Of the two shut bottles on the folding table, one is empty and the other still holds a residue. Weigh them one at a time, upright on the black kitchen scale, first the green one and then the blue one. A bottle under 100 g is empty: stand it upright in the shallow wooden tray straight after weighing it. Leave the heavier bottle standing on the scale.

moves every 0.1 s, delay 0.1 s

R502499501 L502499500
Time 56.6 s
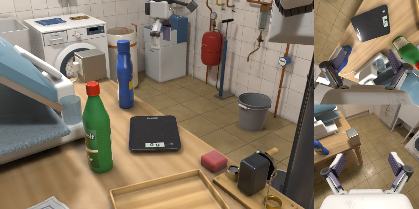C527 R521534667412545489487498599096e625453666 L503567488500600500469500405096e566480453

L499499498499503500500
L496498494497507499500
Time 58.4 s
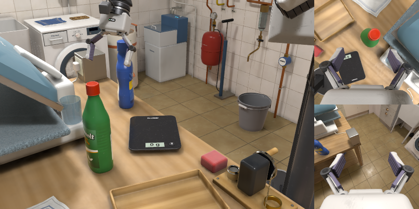C527 R521534667412546489486498599096e625453666 L466569449479586453405494531096e548487465

L485503485493519499500
L490501490495514500500
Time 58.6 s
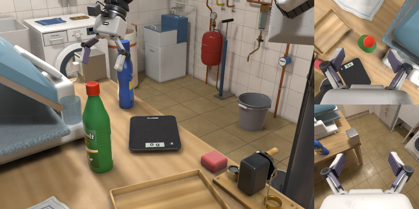C527 R521534667412546489486498599096e625453666 L461571444473583452412499548096e547490463

L495499495497508500500
hold
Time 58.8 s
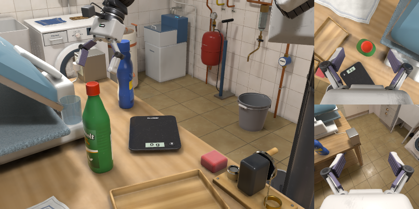C527 R521534667412546489486498599096e625453666 L459571443470583452415500553096e547490462

hold
L502499501
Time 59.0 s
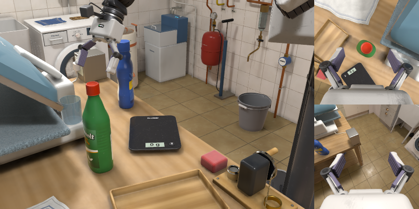C527 R521534667412546489487498599096e625453666 L459571442470582452416500554096e547491462

hold
hold
L503498501
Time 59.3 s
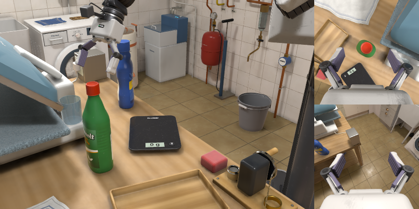C527 R521534667412546489487498599096e625453666 L459571442469582452416500554096e547491462

hold
L503498501
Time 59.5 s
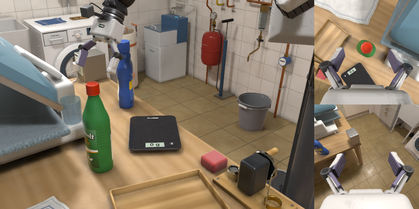C527 R521534667412546489486498599096e625453666 L459571442469582452416500554096e547491462

hold
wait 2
L501504499500500500478
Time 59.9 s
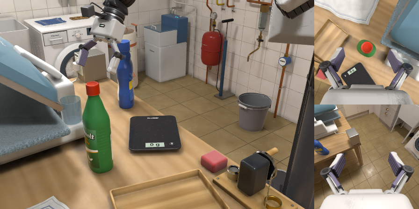C527 R521534667412546489487498599096e625453666 L459571442469582452416500554096e547491461

L500510498
L498518495
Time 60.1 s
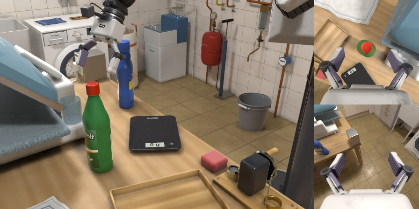C527 R521534667412546489487498599096e625453666 L459572442469582452416500554086e546492462

L496523494
L496524494
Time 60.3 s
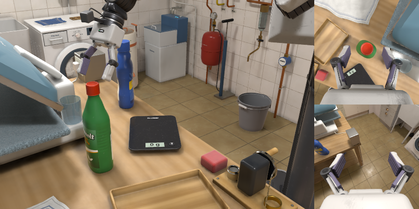C527 R521534667412546489487498599096e625453666 L458577441470582452416500554074e544495462

L498520495
L499514496
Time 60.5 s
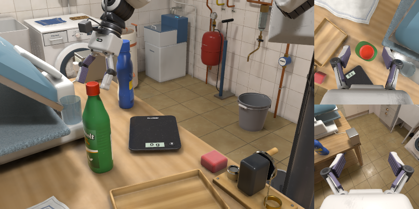C527 R521534667412546489487498599096e625453666 L457581440470582452416500554074e543496463

L500509498
hold
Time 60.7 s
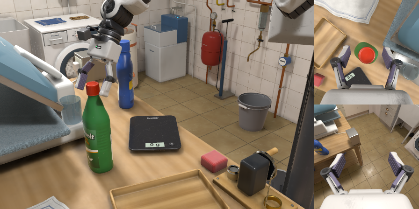C527 R521534667412546489487498599096e625453666 L457584439470582452416500554074e541498463

L502500501
hold
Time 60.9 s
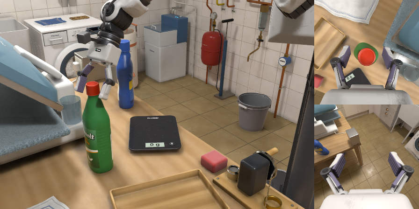C527 R521534667412546489487498599096e625453666 L456586438469582452416500554074e541499463

hold
L502499500500500501460
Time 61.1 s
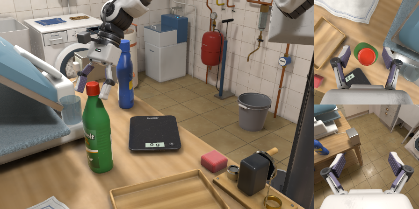C527 R521534667412546489487498599096e625453666 L456586438469582452416500554074e541499463

L502498500500500501460
L502498501500500500460
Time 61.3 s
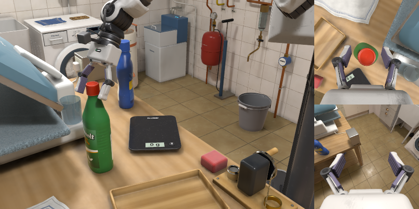C527 R521534667412546489487498599096e625453666 L456586438469582452416499554049e541499463

L502498501500500500478
hold
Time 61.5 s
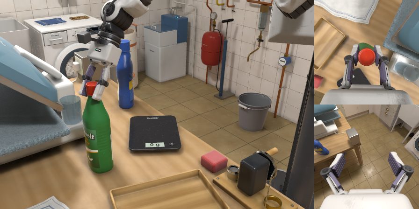C527 R521534667412546489487498599096e625453666 L456585438469582452416500554034e541499463

hold
L503495501
L503487502
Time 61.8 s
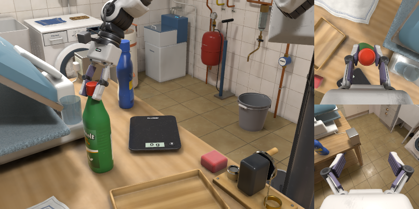C527 R521534667412546489487498599096e625453666 L456585438469582452416500554033e541499463

L508477508
L515469516500499500500
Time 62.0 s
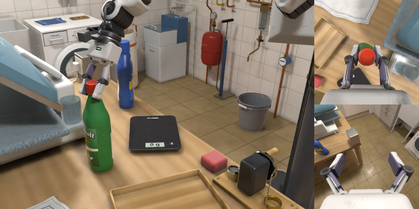C527 R521534667412546489486498599096e625453666 L457584439469582452416499554033e542498462

L524468526500498500500
L531476535
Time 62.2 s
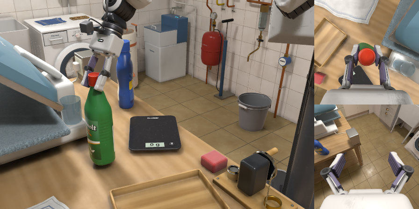C527 R521534667412546489486498599096e625453666 L460576443469582452416499554033e547491461

L536485541499498499500
L538494543
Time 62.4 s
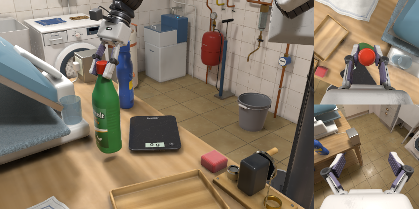C527 R521534667412546489487498599096e625453666 L466572450469582452415499553033e551486461

L538498543500498499500
L538500543501498499500
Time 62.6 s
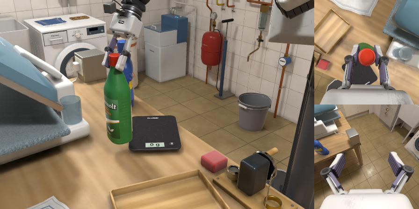C527 R521534667412546489487498599096e625453666 L472571457469581451415500552033e552484462

L539502543501498499500
L538504542
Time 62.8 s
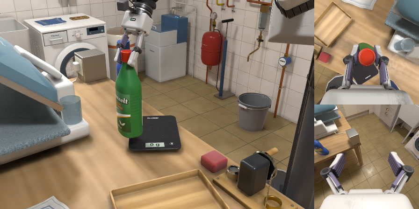C527 R521534667412546489487498599096e625453666 L479571466470581450414500551033e553480465

L534508538501498499500
L528512531
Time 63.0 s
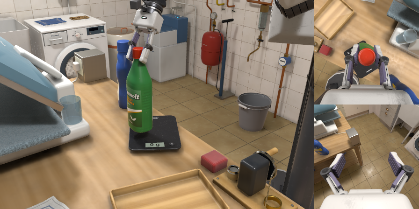C527 R521534667412546489487498599096e625453666 L487572475470581450414499550033e554476470

L520514522
L513513513
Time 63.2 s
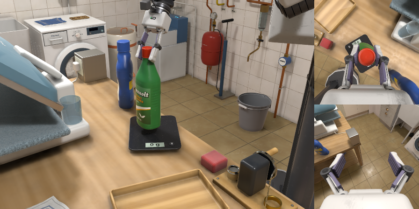C527 R521534667412546489487498599096e625453666 L493574481471582450413500549033e552473477

L507509506
L504504502
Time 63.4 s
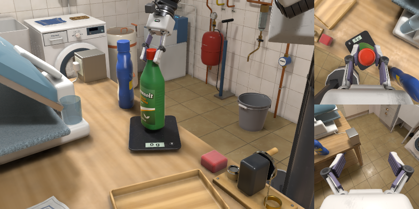C527 R521534667412546489487498599096e625453666 L495577484472582450413500549033e551472480

hold
hold
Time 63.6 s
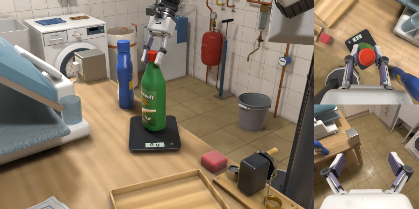C527 R521534667412546489487498599096e625453666 L496578485472582450413500549033e550472481

hold
hold
